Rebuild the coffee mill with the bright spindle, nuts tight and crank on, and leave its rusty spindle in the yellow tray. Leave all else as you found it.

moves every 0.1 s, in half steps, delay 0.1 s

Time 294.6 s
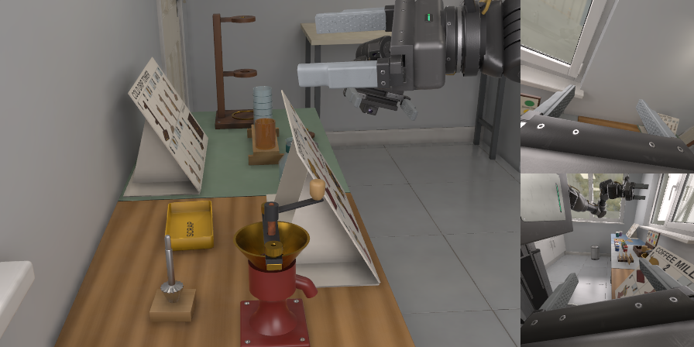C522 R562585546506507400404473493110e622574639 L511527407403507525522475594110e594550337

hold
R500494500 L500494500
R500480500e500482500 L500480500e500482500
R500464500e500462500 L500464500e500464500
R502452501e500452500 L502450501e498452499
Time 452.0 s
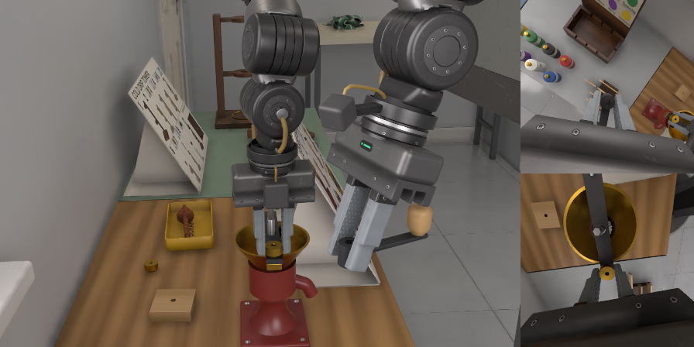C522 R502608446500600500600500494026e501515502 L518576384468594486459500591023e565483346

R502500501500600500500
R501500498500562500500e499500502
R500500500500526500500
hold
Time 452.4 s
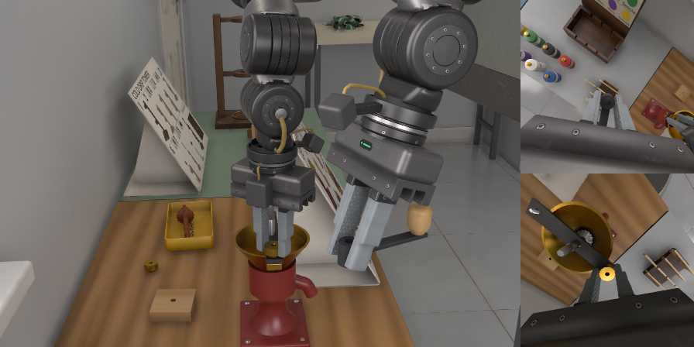C522 R502608446500600500582500442025e501515502 L518576384468594486459500591023e565484346

hold
hold
R500500500500502500515
hold
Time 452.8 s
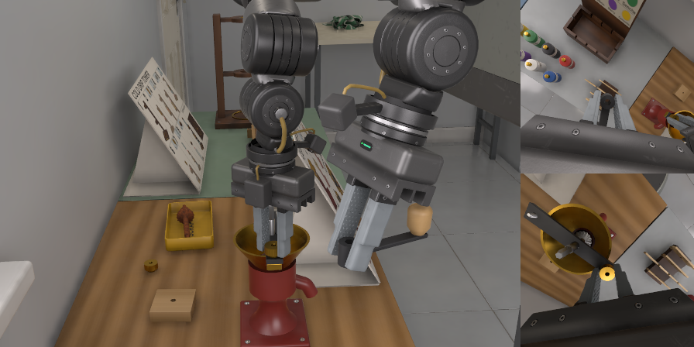C522 R502608446500600500581500441026e501515502 L518576384468594486459500591023e565483346

hold
hold
R502488501
R502464501
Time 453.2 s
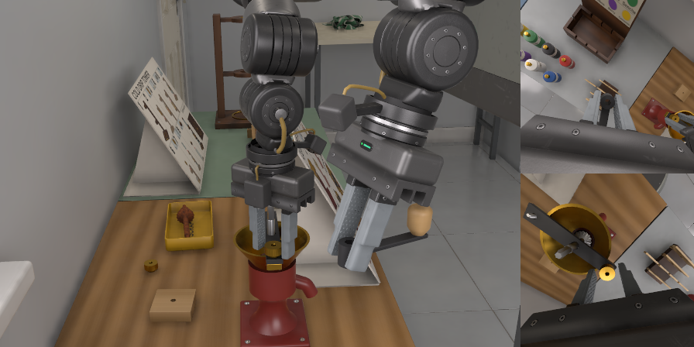C522 R502607446500600500581500441040e501515502 L518576384468594486459500591023e565483346

R493440514500486500500e498446518
R478422536500460500500e493424539
R461430561500432500500e487426561
R445458578500410500500e484444574
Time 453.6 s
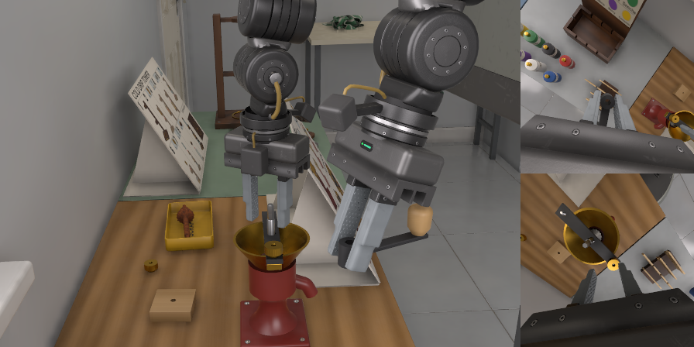C522 R498594452500600500593500464040e500502509 L518576383468594486459500591023e565483346

R433496588500396500500e483468571
R428530584501390498500e484492559
R428556577501390498503e485512548
R426570573500388500500e486522539
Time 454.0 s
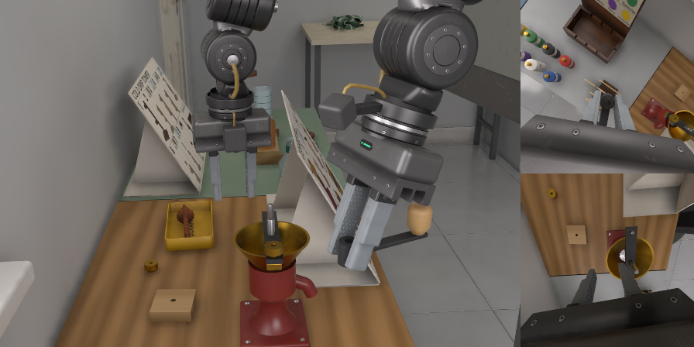C522 R484598469501600500593499537041e496499522 L518576384468594486459500591023e565483346

R426576573499388502500e487528530
R427572572499394502500e488534525
R430572571499396502500e485552529
R430574571499394502500e486564532
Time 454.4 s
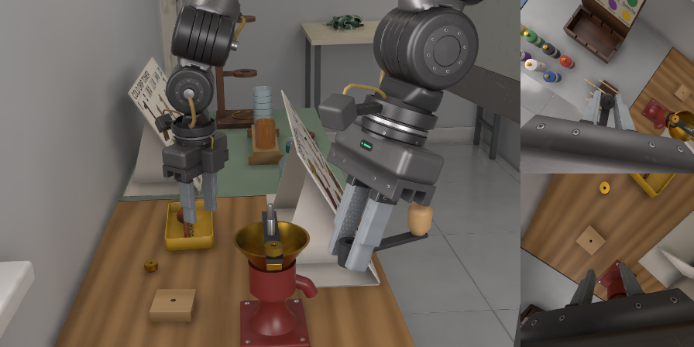C522 R469613484501600500540500592043e494506528 L518576384468594486459500591023e565483346

R429576570501394503500e488572528
R429574570501394503500e492578526
R430574568499394502500e493580517
R431574569500396500500e502588508
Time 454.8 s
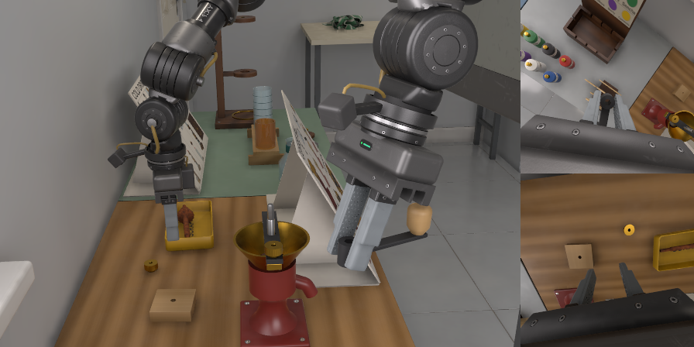C522 R454629499501600500467500594043e492522533 L518576384468594486459500591023e565483346

R436566563501404503500e504588501
R450554548501424503500e507574490
R467534531499450502500e506552487
R484516513500474500500e508530491
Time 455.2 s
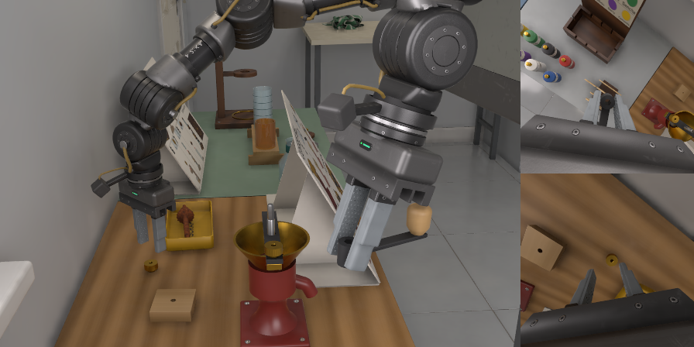C522 R444640509500600500422500563043e493537532 L518576384468594486459500591023e565483346

Re505510496
hold
hold
hold
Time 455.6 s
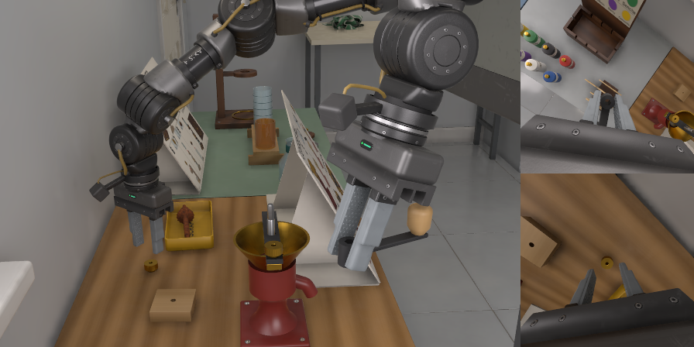C522 R443641510500600500420500560043e494538531 L518576384468594486459500591023e565483346

hold
R500524500
R502548501e517558475
R503550499e522562471
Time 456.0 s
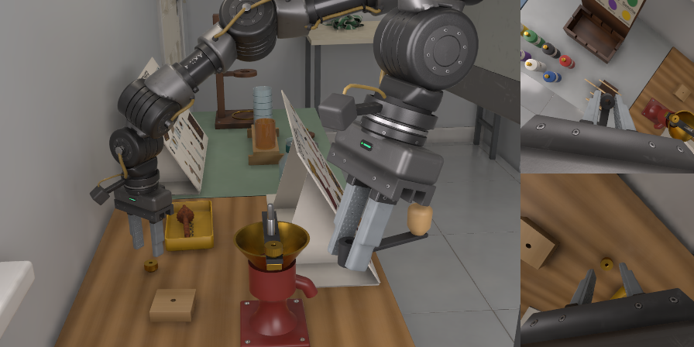C522 R443645510501600500420500560043e495544528 L518576384468594486459500591023e565483346

R500534500e518544476
R501520498e511526483
R502510501499500502460e506518494
R500504500499500502460e502510497
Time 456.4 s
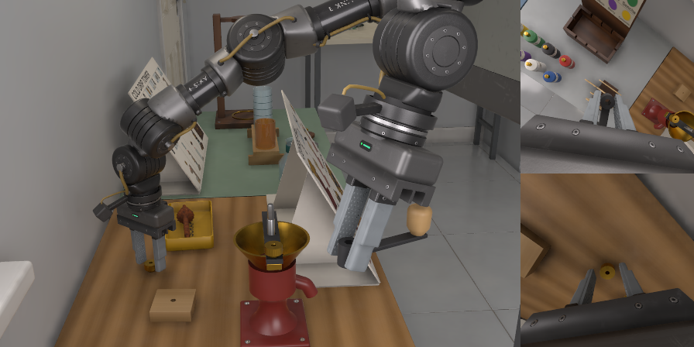C522 R444651510500600500420501560043e498551525 L518576384468594486459500591023e565483346

R499500502502500501460e501502498
R500500500500500500467e498500499
Re497498501
hold
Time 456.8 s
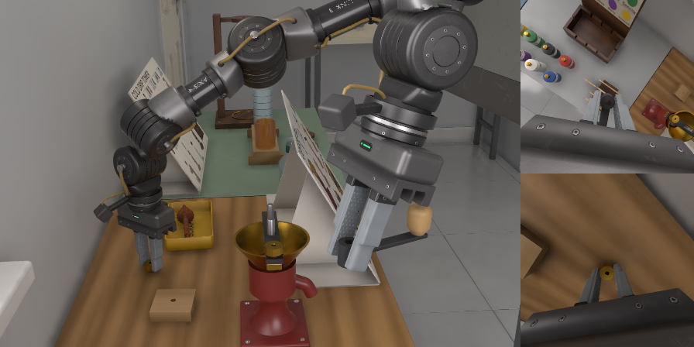C522 R443651510500600500420500560024e498551525 L518576384468594486459500591023e565483346

R500496500
R500480500
R501460498500498500500
R509432494500488500500
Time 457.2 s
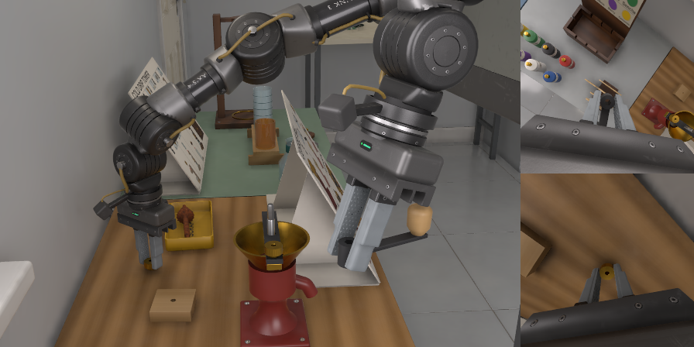C522 R443647510500600500420500560024e496547528 L518576384468594486459500591023e565483346

R520412485501472498500
R541402468501442498500
R562404450501412498500
R574406441500396500500e493406524
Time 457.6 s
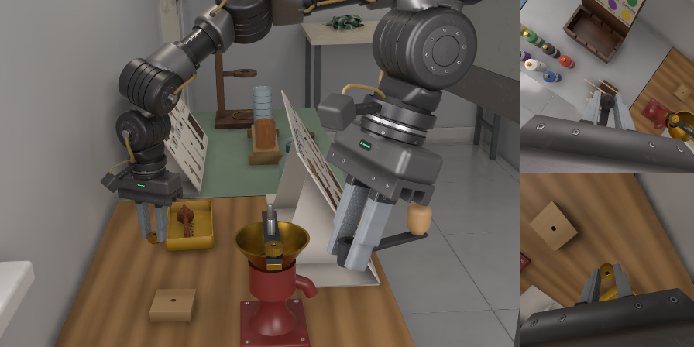C522 R451629503499600500403499526024e492527538 L518576384468594486459500591023e565483346

R575406439501392498500
R573408438501394498500
R575408439501392498500
R582416442501392498500
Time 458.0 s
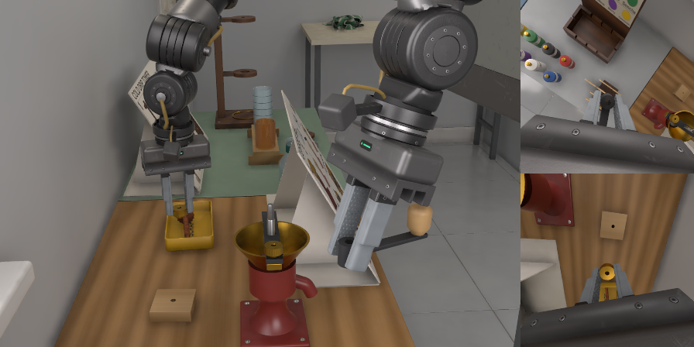C522 R466609491499600500412499452024e492508537 L518576384468594486459500591023e565483346

R591426448501390498500
R603448459501388498500
R613470468502390497500
R614492481502402497500
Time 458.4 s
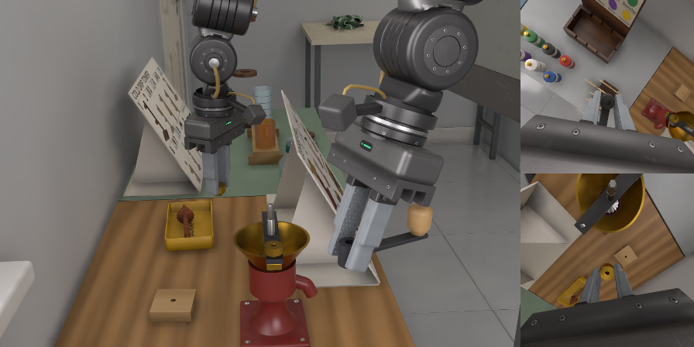C522 R486598482499600500471500404024e496494533 L518576384468594486459500591023e565483346

R605508487499414497500
R569524494499444497500
R533534498501474498500
R509526501
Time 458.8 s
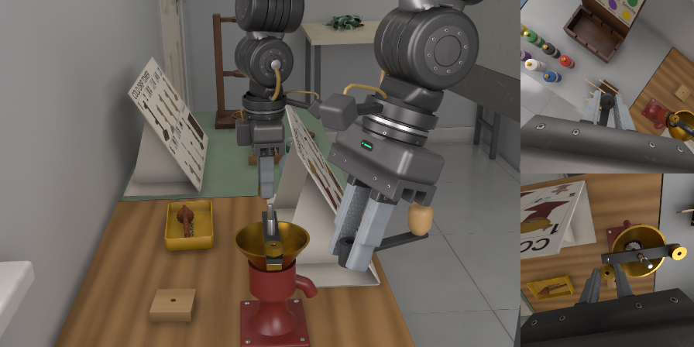C522 R501602480500600500514500401024e496494528 L518576384468594486459500591023e565483346

R500510500
R500500500
hold
hold
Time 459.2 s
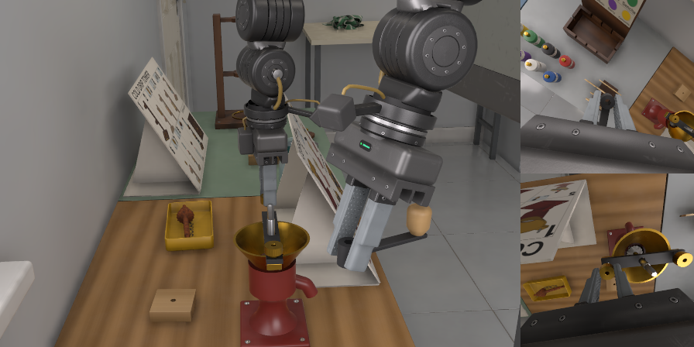C522 R501603480500600500514500401024e496495528 L518576384468594486459500591023e565483346

hold
R500506500
R501514498
R501518498
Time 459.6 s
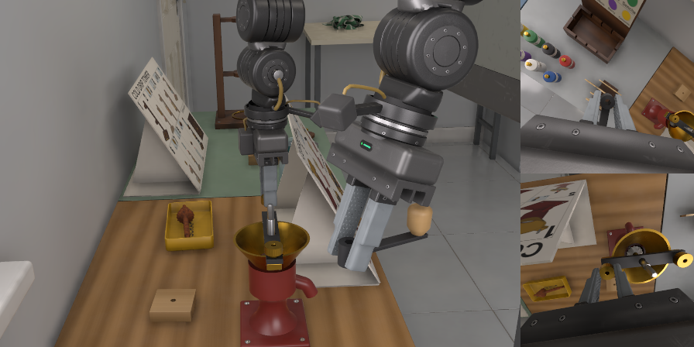C522 R501605480500600500514500401024e496496527 L518576384468594486459500591023e565483346

R500514500500508500500
R500508500500550500500e498508503
R500504500499594502500
R500502500499618502500
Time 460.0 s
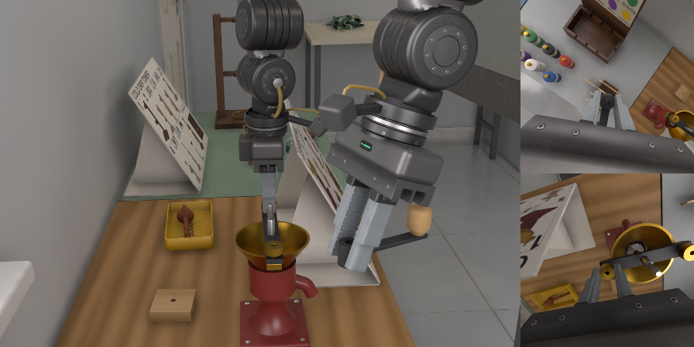C522 R501606480500600500481500402024e495499528 L518576384468594486459500591023e565483346

R500502500500626500500
R500502500498628499500
R500502500500626500500e494518513
R500502500500626500500
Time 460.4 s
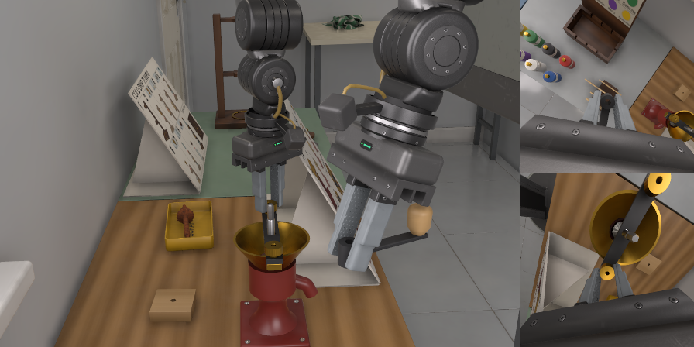C522 R501606480500600500412500452024e494503530 L518576384468594486459500591023e565483346

R500502500499628502500
R500502500499628502500
R500502500500628500500
R500502500500626500500e497520505
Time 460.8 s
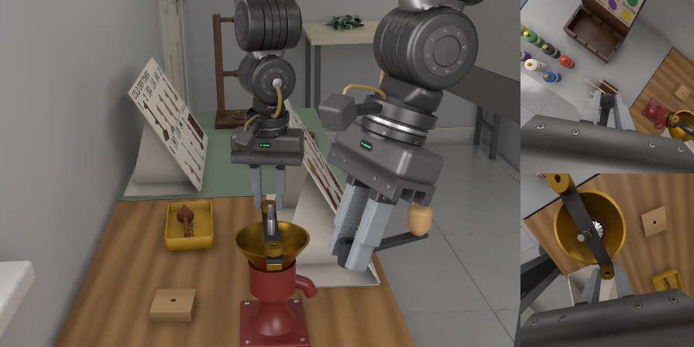C522 R501606480500600500408500539024e493508532 L518576384468594486459500591023e565483346

R500502500499626502500
R500502500500626500500
R500502500500626500500
R500502500500626500500e500504500
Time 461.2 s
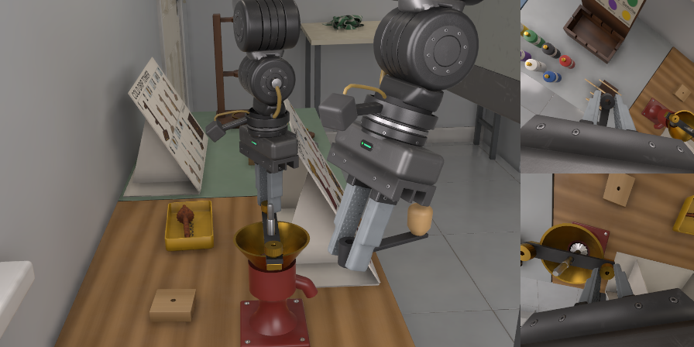C522 R501606480500600500473500596024e492512534 L518576384468594486459500591023e565483346

R500502500500626500500e502492494
R500502500500626500500
R500502500500626500500e500506500
R500502500500624500500e501492498
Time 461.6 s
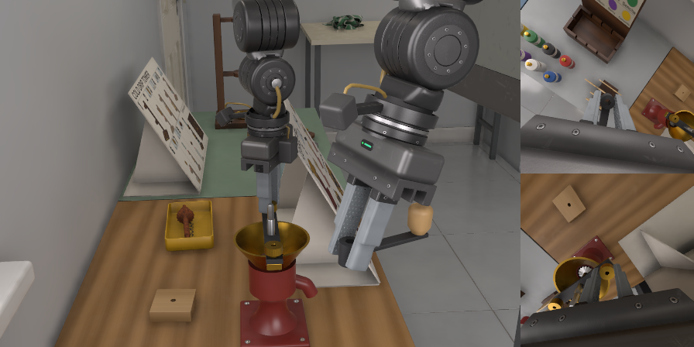C522 R501607480500600500558500582024e492512534 L518576384468594486459500591023e565483346

R500502500500626500500
R500502500500626500500
R500502500500626500500e501500496
R500502500500624500500e502488494
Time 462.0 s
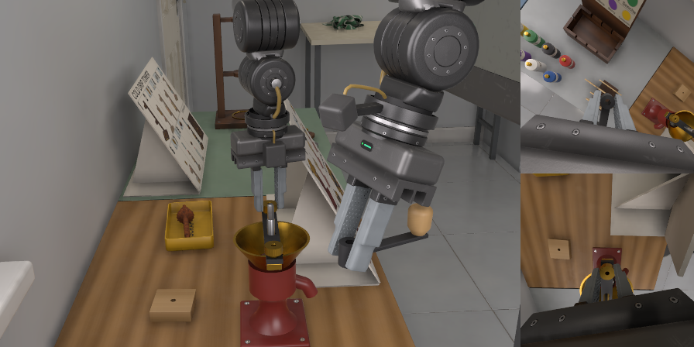C522 R501607480500600500600500506024e492512534 L518576384468594486459500591023e565483346

R500502500500626500500
R500502500500626500500
R500502500500618500500e499512502
R500502500500576500500
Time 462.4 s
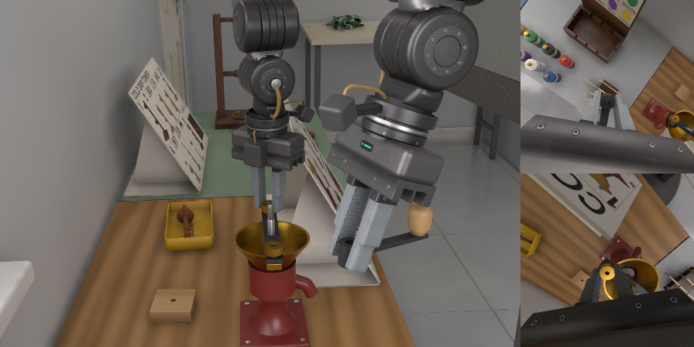C522 R501607480500600500569500428024e492513534 L518576384468594486459500591023e565483346

hold
R500502500500506500500
hold
hold
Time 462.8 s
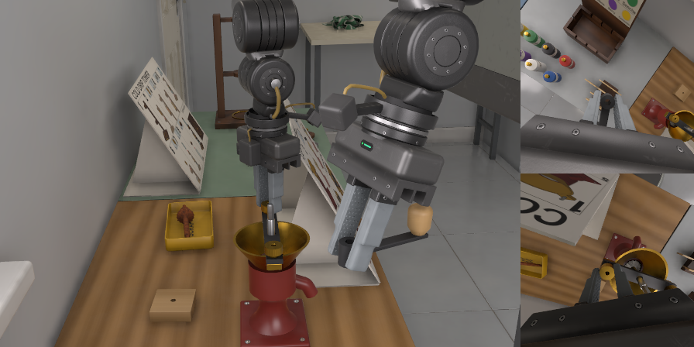C522 R501607480500600500558500418024e492513534 L518576384468594486459500591023e565483346

R500502500500498500510
hold
hold
hold
hold
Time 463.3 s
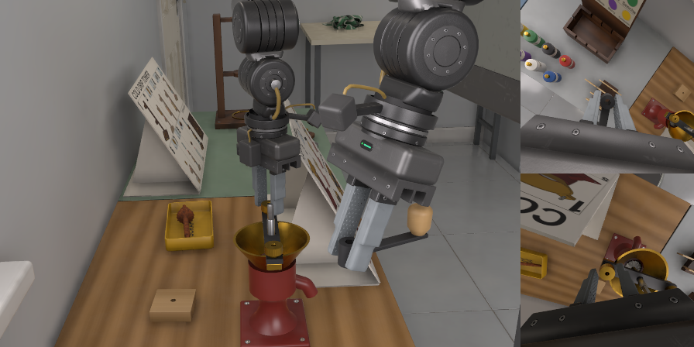C522 R501607480500600500558500419034e492514534 L518576384468594486459500591023e565483346

hold
R502498501500474500500
R500498500500426500500e503482492
R500500500500390500500
R500500500500376500500
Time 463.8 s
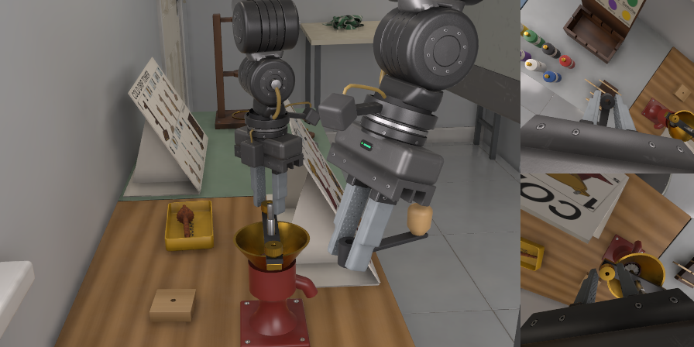C522 R501607480500600500582500443034e492511533 L518576384468594486459500591023e565483346

R502500501500374500500e503476495
R500498500500374500500
R500498500500376500500
R500498500500374500500
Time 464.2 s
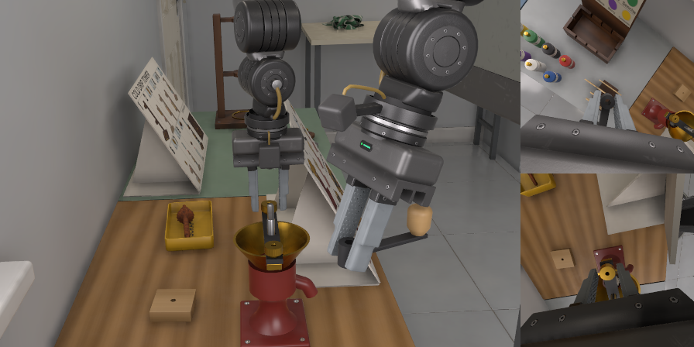C522 R501607480500600500596500527034e493507532 L518576384468594486459500591023e565483346

R502500501500374500500e505478489
R502500501500374500500
R500500500500374500500
R500500500500376500500e506476492
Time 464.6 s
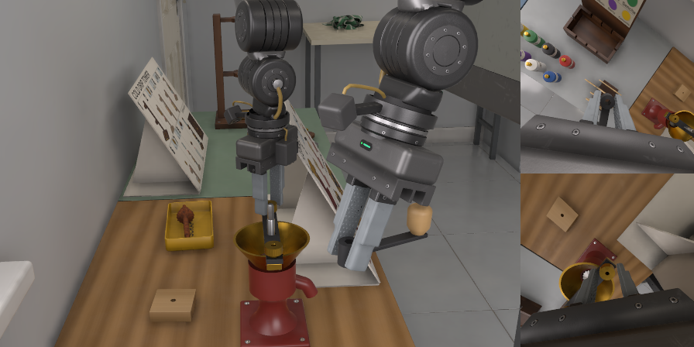C522 R501607480500600500538500593034e494503530 L518576384468594486459500591023e565483346

R500500500500374500500
R500498500500372500500
R500500500500374500500e507478490
R499500502500374500500
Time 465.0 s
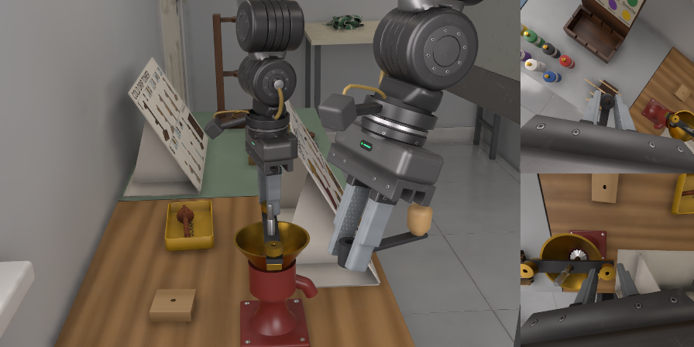C522 R501607480500600500452500587034e495498527 L518576384468594486459500591023e565483346

R500500500500374500500e502494497
R500498500500374500500
R500500500500376500500
R500500500500376500500e499502502
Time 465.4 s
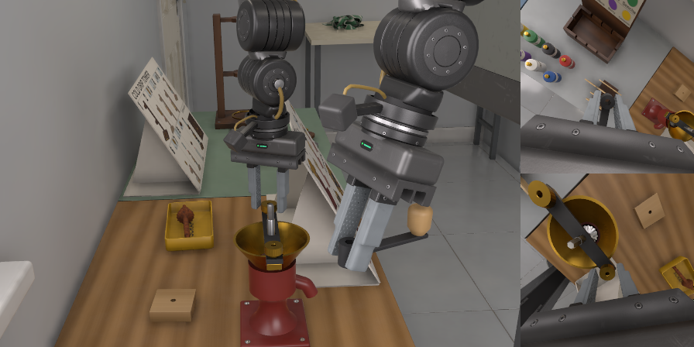C522 R501607480500600500401500517034e496496526 L518576384468594486459500591023e565483346

R502500501500374500500
R502500501500376500500e499502502
R500500500500400500466e497508505
R500500500501448498500
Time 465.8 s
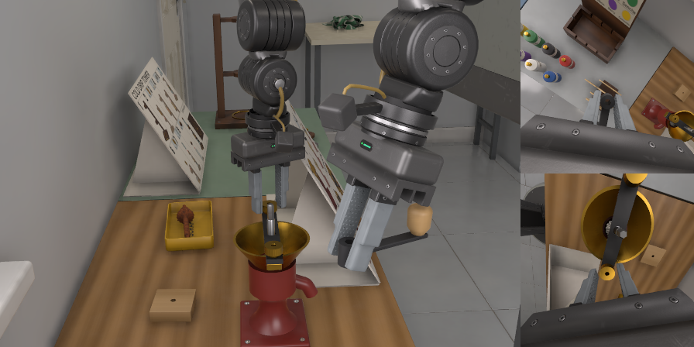C522 R501607480500600500424500435034e496497527 L518576384468594486459500591023e565483346

hold
hold
R500498500500528500500
R500498500500576500500
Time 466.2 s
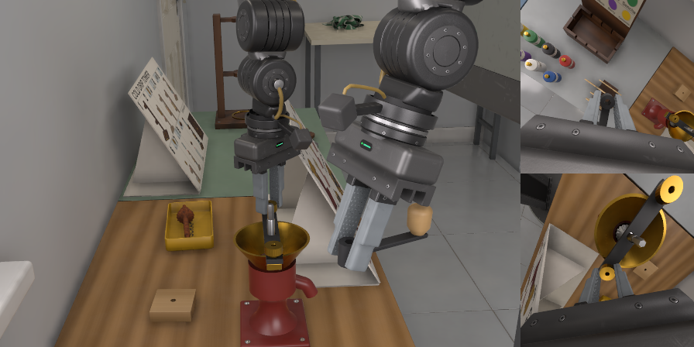C522 R501607480500600500432500426025e496498527 L518576384468594486459500591023e565483346

R500498500500610500500
R500498500500622500500
R500498500500626500500
R500498500500626500500e495518511
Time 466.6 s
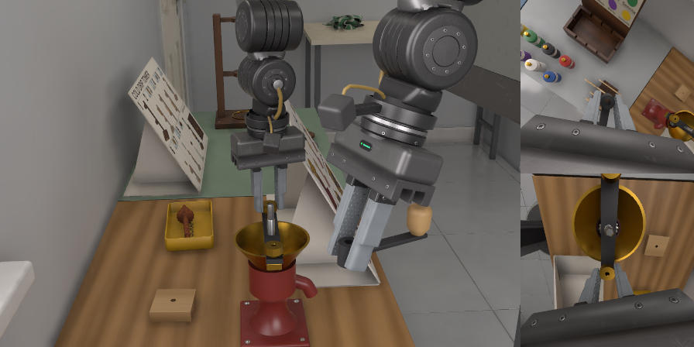C522 R501607480500600500400500494025e494503530 L518576384468594486459500591023e565483346

R500498500500626500500
R500498500500626500500
R500498500500626500500
R500498500500626500500e496518509
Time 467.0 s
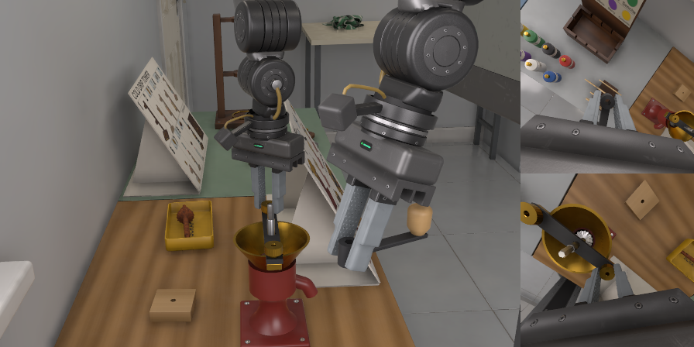C522 R501607480500600500433500574025e493507532 L518576384468594486459500591023e565483346

R500498500500626500500
R500498500500624500500
R500498500500624500500e497516508
R500498500500628500500
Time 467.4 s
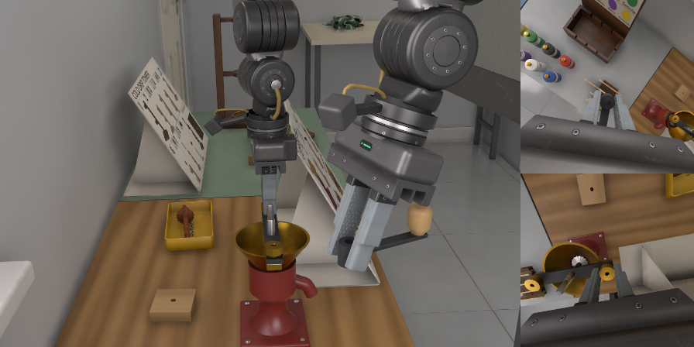C522 R501607480500600500516500599025e492511534 L518576384468594486459500591023e565483346

R500498500500626500500e500502500
R500498500500626500500e501492498
R500500500500626500500
R500500500500626500500e500502500
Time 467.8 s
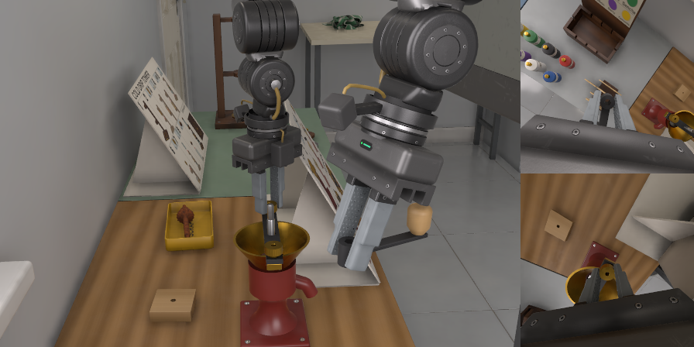C522 R501607480500600500587500549025e492512534 L518576384468594486459500591023e565483346

R500498500500628500500e501492498
R500498500500626500500
R500498500500624500500e500510500
R500498500500626500500
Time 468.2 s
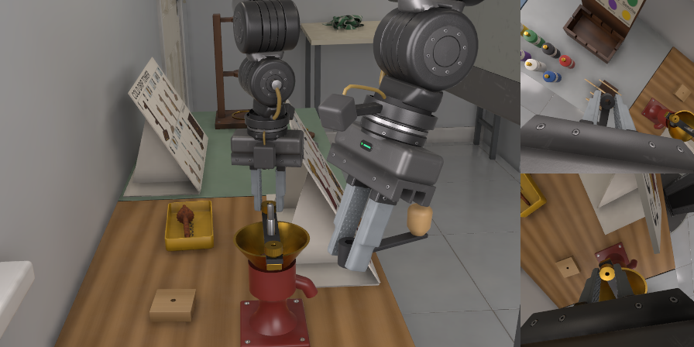C522 R501607480500600500593500462025e492513534 L518576384468594486459500591023e565483346

R500498500500598500500
R500498500500552500500
hold
R500498500500502500500
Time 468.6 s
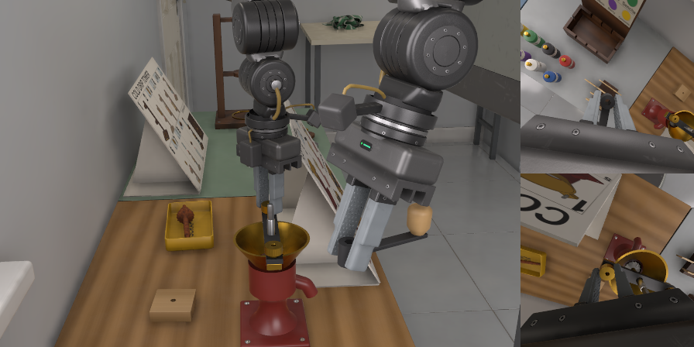C522 R501607480500600500559500419025e492515535 L518576384468594486459500591023e565483346

hold
R500498500500500500510
R500498500500500500509
R500498500
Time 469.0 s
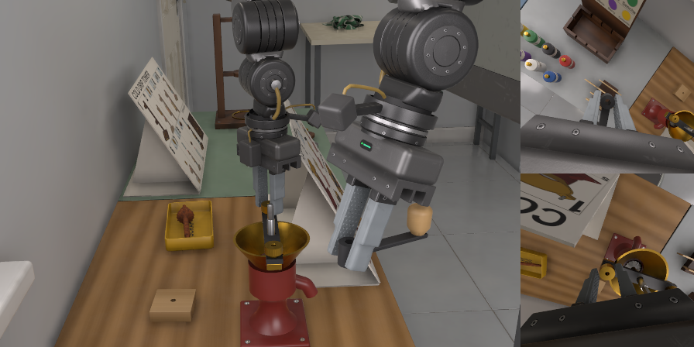C522 R501607480500600500558500419035e492515535 L518576384468594486459500591023e565483346

hold
R500500500500492500500
R502500501500450500500e501488498
R502500501500404500500
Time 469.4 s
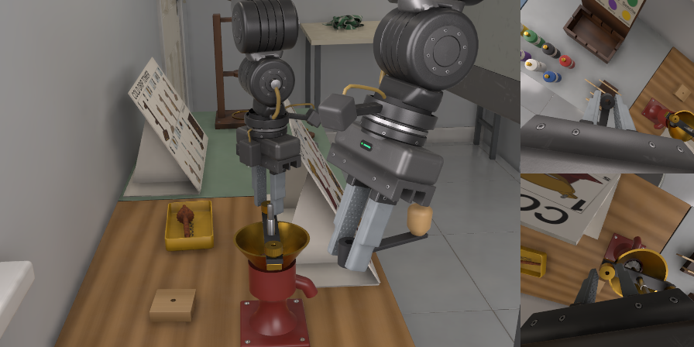C522 R501607480500600500568500427034e492514535 L518576384468594486459500591023e565483346

R500500500500380500500
R500498500500376500500e503474492
R500500500500374500500
R500500500500372500500
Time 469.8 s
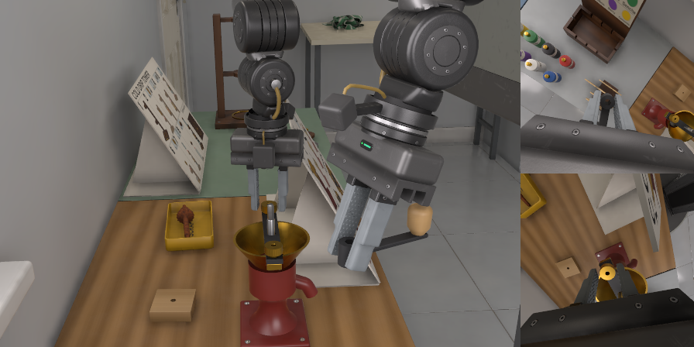C522 R501607480500600500600500505034e493510533 L518576384468594486459500591023e565483346

R500500500500372500500
R502498501500376500500e505476489
R502498501500374500500
R500498500500376500500
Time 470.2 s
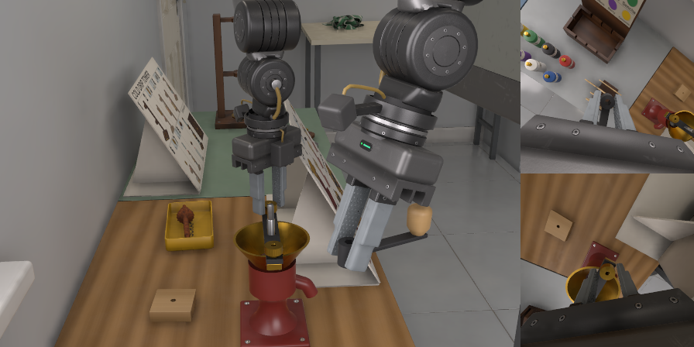C522 R501607480500600500558500582034e493506531 L518576384468594486459500591023e565483346

R500500500500376500500
R500500500500376500500e506478487
R502500501500372500500
R500498500500372500500
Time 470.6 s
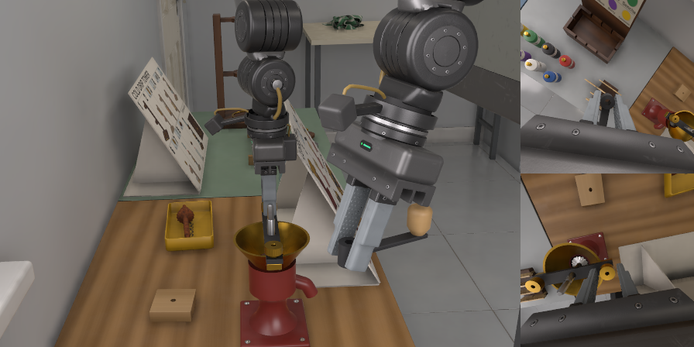C522 R501607480500600500473500596034e494502529 L518576384468594486459500591023e565483346

R500498500500374500500e506478492
R499500502500374500500
R500500500498374499500e509476487
R501500498498372499500e504488493
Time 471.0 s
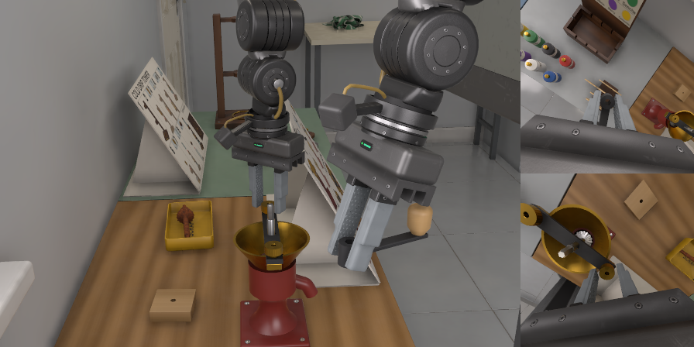C522 R501607480500600500408500539034e496497527 L518576384468594486459500591023e565483346

R500500500500374500500e500498500
R499500502500376500500
R499500502500376500500e499504502
R500498500500382500466
